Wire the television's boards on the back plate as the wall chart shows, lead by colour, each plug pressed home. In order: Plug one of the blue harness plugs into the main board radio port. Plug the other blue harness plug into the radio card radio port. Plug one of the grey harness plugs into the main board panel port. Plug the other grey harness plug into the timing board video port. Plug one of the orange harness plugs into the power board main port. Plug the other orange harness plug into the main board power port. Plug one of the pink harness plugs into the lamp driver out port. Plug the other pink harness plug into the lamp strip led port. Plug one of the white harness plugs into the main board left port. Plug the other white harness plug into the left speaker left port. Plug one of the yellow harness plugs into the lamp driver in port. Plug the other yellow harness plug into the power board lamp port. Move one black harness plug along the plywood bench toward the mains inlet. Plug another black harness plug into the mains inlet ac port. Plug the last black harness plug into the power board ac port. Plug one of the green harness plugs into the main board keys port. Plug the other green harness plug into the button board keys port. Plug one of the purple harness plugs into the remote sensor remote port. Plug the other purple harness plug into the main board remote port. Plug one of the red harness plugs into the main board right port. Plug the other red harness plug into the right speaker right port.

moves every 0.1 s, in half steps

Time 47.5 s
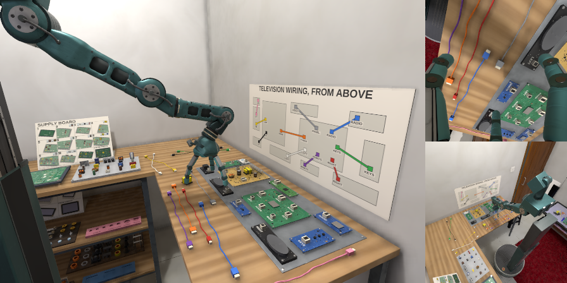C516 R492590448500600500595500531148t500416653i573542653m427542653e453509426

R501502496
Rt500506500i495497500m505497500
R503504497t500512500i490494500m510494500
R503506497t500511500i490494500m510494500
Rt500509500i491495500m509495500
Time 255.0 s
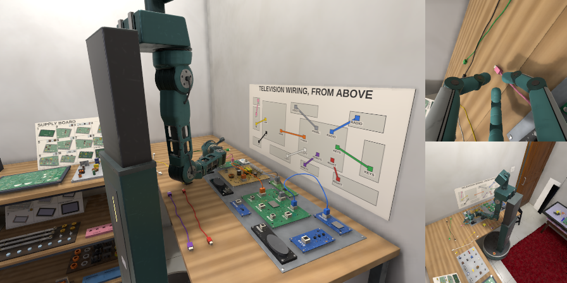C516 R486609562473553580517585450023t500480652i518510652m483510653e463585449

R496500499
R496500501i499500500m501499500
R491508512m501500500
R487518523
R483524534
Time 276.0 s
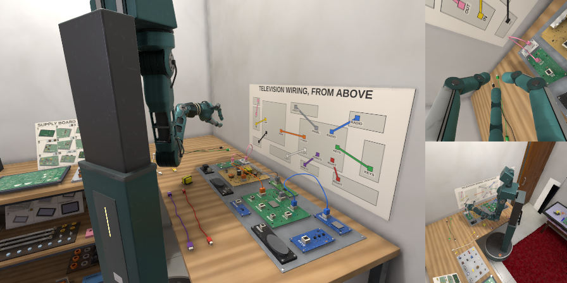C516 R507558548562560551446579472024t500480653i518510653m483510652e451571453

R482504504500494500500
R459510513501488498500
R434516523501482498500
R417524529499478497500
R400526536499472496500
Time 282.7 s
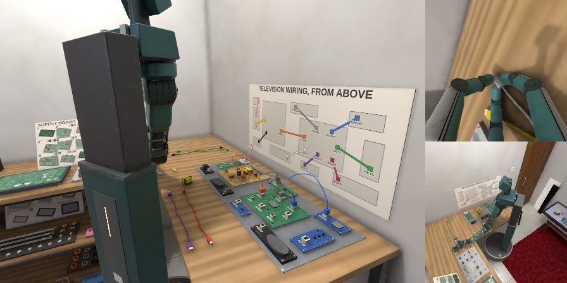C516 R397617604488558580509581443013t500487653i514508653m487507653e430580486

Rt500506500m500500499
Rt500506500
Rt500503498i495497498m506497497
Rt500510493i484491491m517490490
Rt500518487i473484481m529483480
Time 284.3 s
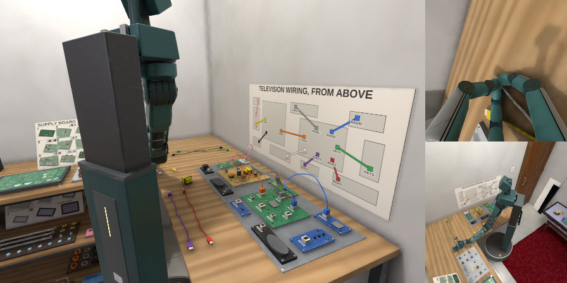C516 R397617604488558580509581443000t500500648i512507651m490506652e430580486

Rt500515490i465482470m535482469
Ri465482470m536482469
Rt500494503
Rt500491504
Rt500490505
hold
Rt500501500
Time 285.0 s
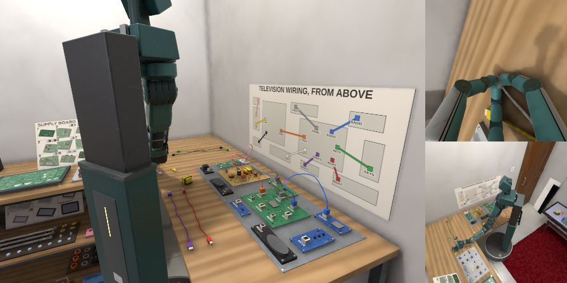C516 R397617604488558581509581443007t500490653i512507651m490506651e430580486

Rt500506497
hold
hold
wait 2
R498490493
R498482493e505478521
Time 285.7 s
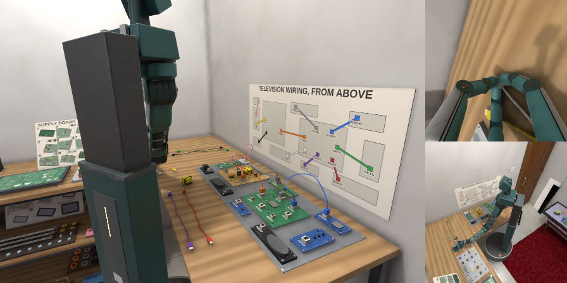C516 R397617604488558580509581443004t500494651i512507651m490506651e430580486

R499470491e505466521
R497458490e503452520
R497448490e504446518
R496438492e506446519
R496438492e506448519
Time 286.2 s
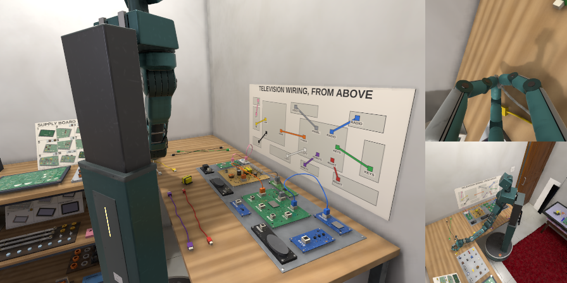C516 R397607604488558581509581443004t500494651i512507651m490506651e430572485

R496448492e505448521
R499452491e505446521
R499450491e505444521
R498448493e504442523
R496448492e504444523
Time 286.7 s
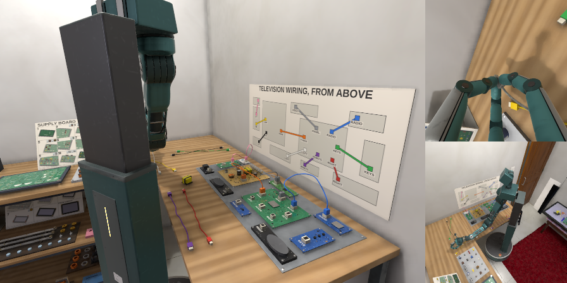C516 R397595604488558580509581442004t500494651i512507651m490506651e430561485

R496448492e504446523
R497450490e504446523
R499452491e504444523
R499448491e504444523
R496448492e504444523
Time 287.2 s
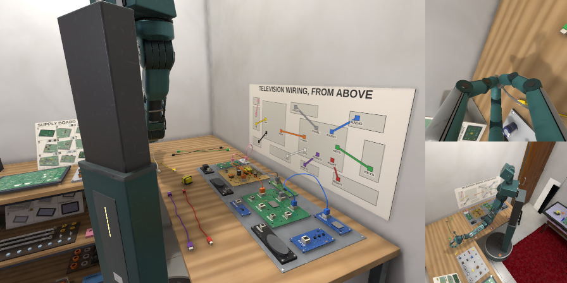C516 R397584604488558580509581442004t500494651i512507651m490506651e430550485

R496448492e504444525
R496450492e504444525
R499450491e506444524
R497456490e506442525
R497466490e502446529
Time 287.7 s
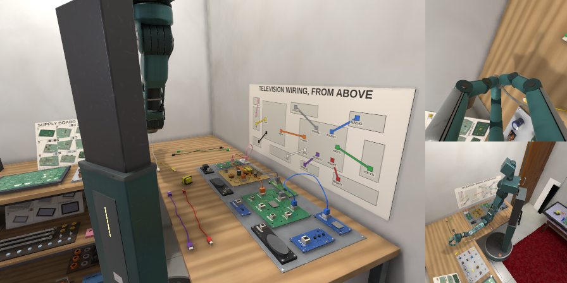C516 R397574604488558580509581442004t500494651i512507651m490506651e430539485

R496478492e502462529
hold
hold
hold
R504480484508502496500
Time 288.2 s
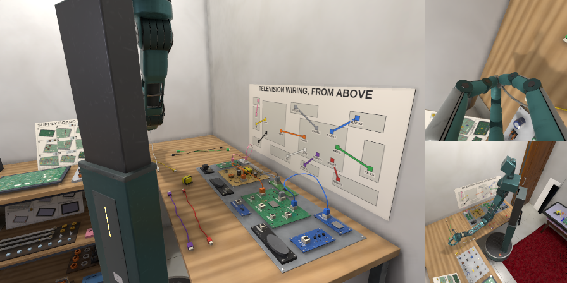C516 R397572604488558580509581442004t500494651i512507651m490506651e430536485

R510466478515506493500
R516452468521510489500
R521438461529512485500
R529424451537516481500
R537414445544520480500t500504498
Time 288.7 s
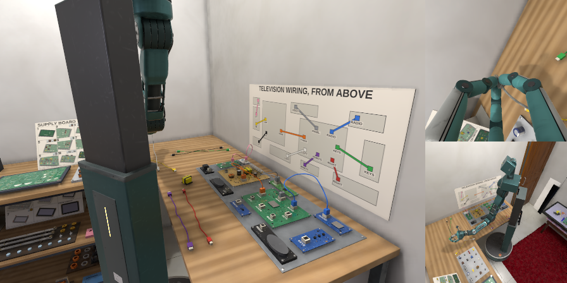C516 R403559598501541591513590459004t500494651i512507651m490506651e432541475

R542410439546524479500t500507496
R546410434545526480500t500509495
R550414429544526484500t500510494
R553420426543528486500t500510494
R556428423541532487500
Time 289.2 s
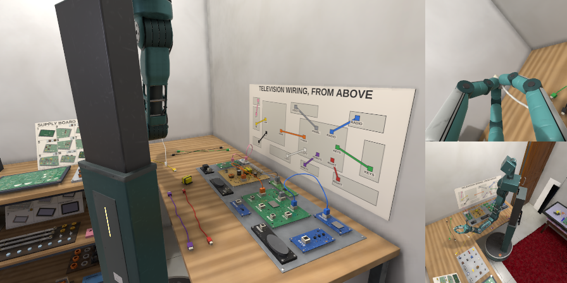C516 R417536581526502597523597492002t500497649i512507651m490506651e437546463

R559434421536534490500
R564444419532536493500
R569454417529540496500
R572464414527544497500
R575470410522546497500
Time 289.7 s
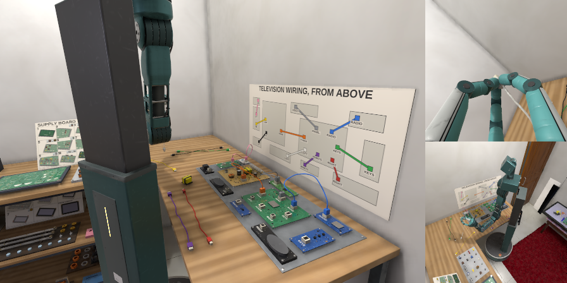C516 R436522560555475580528595510002t500498649i512507651m490506651e442548456

R575478410520548499500
R577486411515550499500
R577490411513552500500
R578492409512554502500
R576496409509554503500
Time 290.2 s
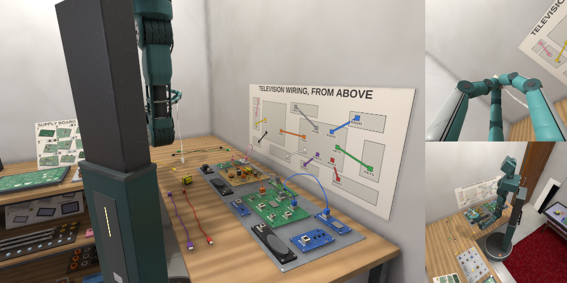C516 R458517537583467546532594509002t500498649i512507651m490506651e446549450

R574498408507556505500
R574496408507558505500
R574496408506560507500
R574496408504562508500
R572496407504566508500
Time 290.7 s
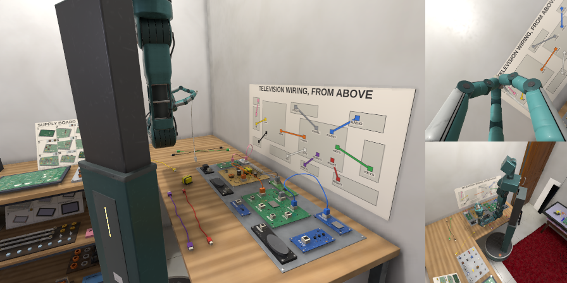C516 R479516512596471498529596498002t500498649i512507651m490506651e449549446

R566494407504568508500
R562494406505568510500
R559494402505568510500
R554494398505568510500
R550496393503566510500
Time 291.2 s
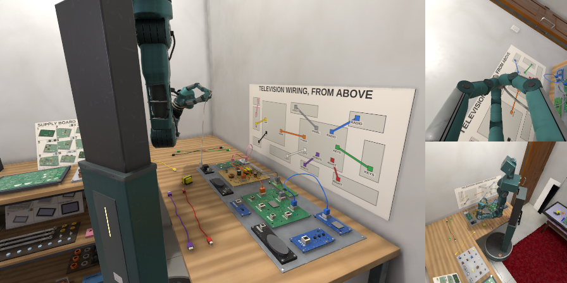C516 R496514486580479443517598488002t500498649i512507651m490506651e450549446

R546496387503562510500
R539496382504558508500
R534498378504552506500
R528500376502546505500
R524502377502540507500
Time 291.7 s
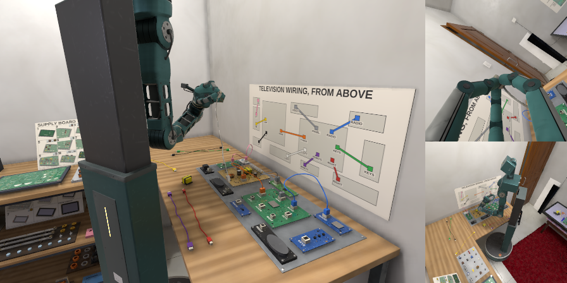C516 R505513455544486411504599486002t500498649i512507651m490506651e448549441

R518504375504536508500
R514506373504534508500
R511508372505530508500
R506510372505528508500
R500514372510524508500
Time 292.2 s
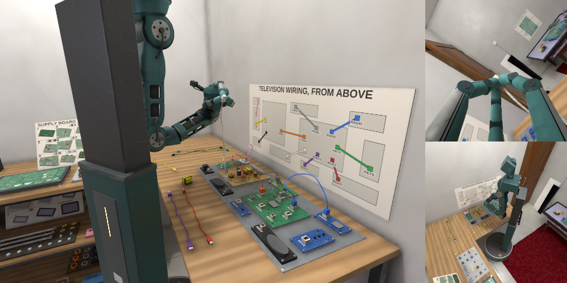C516 R508514424516492402493599490002t500498649i512507651m490506651e440548437

R496518371512522507500
R492522371516518504500
R487526372516518502500
R482530374520516499500
R480536375524512498500
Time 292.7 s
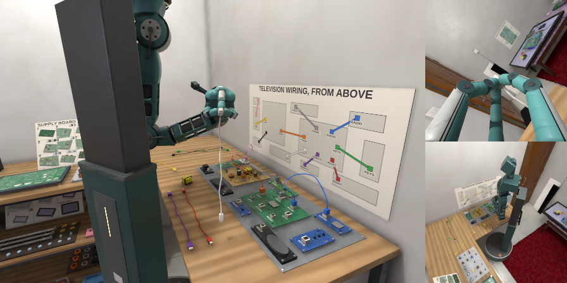C516 R504519392498506400490599506002t500498649i512507651m490506651e436548443

R476544385528508493500
R476552396529506489500
R483558417530504488500
R491562437532500488500
R501568462534494489500
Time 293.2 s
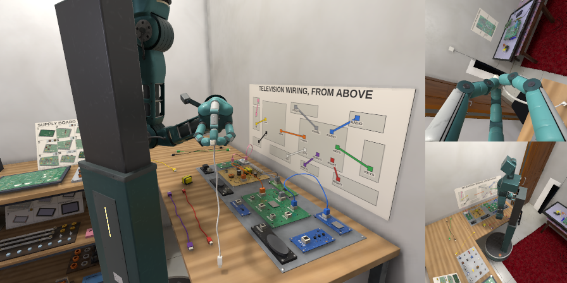C516 R499533370494531405499595531002t500498649i512507652m490506651e439548448

R509574482535492492500
R514584503540490495500
R518588521543488499500
R525592543546486502500
R527592559550486503500
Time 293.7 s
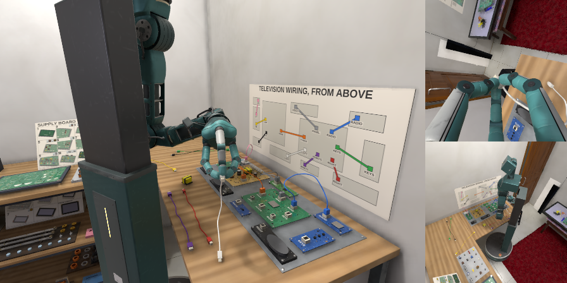C516 R504555374503562422498578562002t500498649i512507652m490506651e438548448

R531584573551486506500
R531574584549486505500
R534562593549488505500
R536554598549488505500
R539544602550488508500
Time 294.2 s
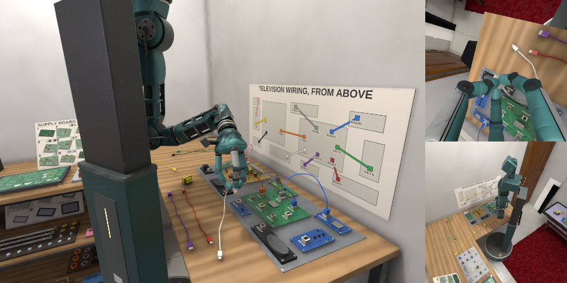C516 R514574397507589456486545588002t500498649i512507652m490506651e440549445

R539542602550486508500
R545542599553484507500
R548546596553484507500
R549552593555484512500
R549558588558484517500
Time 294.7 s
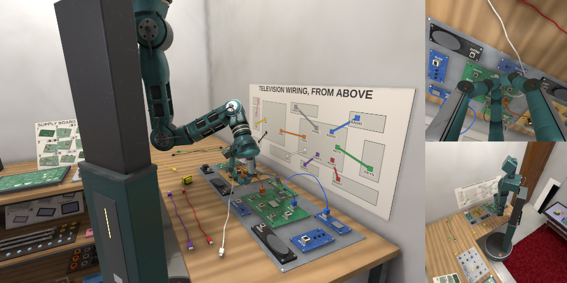C516 R525586425501600500471500596002t500498649i512507652m490506651e453549443

R547560581560486518500
R542560573559490519500
R534554559553496517500
R526546546544500514500
R514540524526502505500
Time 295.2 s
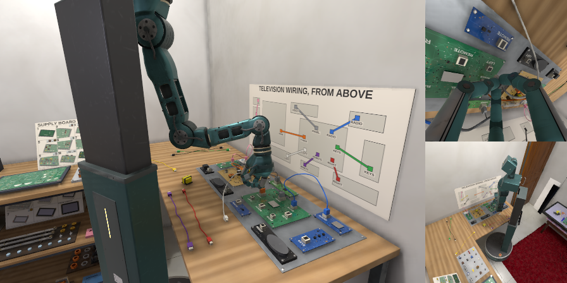C516 R535600445483588545468452582002t500498649i512507652m490506651e469547440

R504534506
R497522497
R494508498
hold
hold
